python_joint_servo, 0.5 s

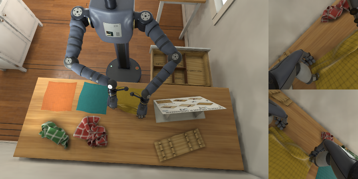R joints 77 8 -94 78 40 -71 79, 617 48 213, 3 0 -100, 100 2 3, 0, tips 15 40 125, 21 50 126, 3 50 125, -12 47 122, -28 49 110. L joints 80 44 -106 83 53 -36 52, 648 241 163, 2 0 -100, -98 17 -2, 38, tips 15 -21 124, 21 -73 125, 4 -74 125, -13 -74 121, -27 -76 109. Torso joints 745. Base. Camera 788 196 1202, -30 -1 -95, -7 100 1
right.servo_j([1.342, 0.147, -1.641, 1.369, 0.700, -1.241, 1.384])
right.gripper.move(0.000)
right.move_thumb(0.015, 0.040, 0.125)
right.move_index(0.021, 0.050, 0.126)
right.move_middle(0.003, 0.050, 0.125)
right.move_ring(-0.012, 0.047, 0.122)
right.move_little(-0.028, 0.049, 0.110)
left.servo_j([1.400, 0.776, -1.857, 1.445, 0.932, -0.632, 0.901])
left.gripper.move(0.038)
left.move_thumb(0.015, -0.021, 0.124)
left.move_index(0.021, -0.073, 0.125)
left.move_middle(0.004, -0.074, 0.125)
left.move_ring(-0.013, -0.074, 0.121)
left.move_little(-0.027, -0.076, 0.109)
torso.move(0.745)
base.move(0.000, 0.000, 0.000)

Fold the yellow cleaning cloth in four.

right.servo_j([1.342, 0.146, -1.641, 1.366, 0.701, -1.240, 1.384])
right.move_thumb(0.021, 0.080, 0.103)
right.move_index(0.019, 0.028, 0.115)
right.move_middle(0.005, 0.038, 0.119)
right.move_little(-0.028, 0.050, 0.110)
left.servo_j([1.390, 0.771, -1.855, 1.435, 0.924, -0.624, 0.904])
left.gripper.move(0.032)
left.move_thumb(0.015, -0.025, 0.124)
left.move_index(0.021, -0.068, 0.125)
left.move_middle(0.004, -0.069, 0.125)
left.move_ring(-0.013, -0.069, 0.121)
left.move_little(-0.027, -0.070, 0.109)
